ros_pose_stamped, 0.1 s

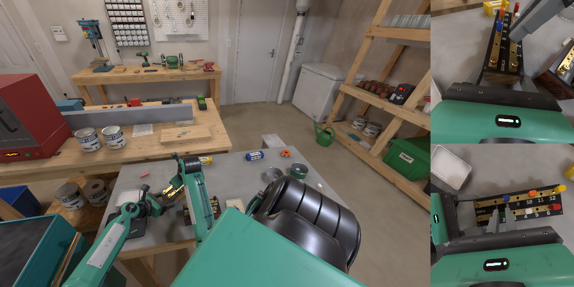R 544 -403 87, 48 -3 -88, -5 -100 1, 14. L 561 -346 27, -4 -87 -50, -100 5 0, 75. Camera 105 -74 726, 45 -66 -61, -82 -57 0
right_pose: {position: {x: 0.5440, y: -0.4026, z: 0.0866}, orientation: {x: 0.968, y: -0.023, z: 0.248, w: 0.011}}
right_gripper: {position: 0.0144}
left_pose: {position: {x: 0.5608, y: -0.3464, z: 0.0274}, orientation: {x: 0.597, y: -0.628, z: 0.346, w: 0.361}}
left_gripper: {position: 0.0749}

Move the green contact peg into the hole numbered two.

right_pose: {position: {x: 0.5434, y: -0.4023, z: 0.0883}, orientation: {x: 0.969, y: -0.022, z: 0.247, w: 0.011}}
right_gripper: {position: 0.0004}
left_pose: {position: {x: 0.5611, y: -0.3464, z: 0.0277}, orientation: {x: 0.595, y: -0.630, z: 0.350, w: 0.357}}
left_gripper: {position: 0.0548}
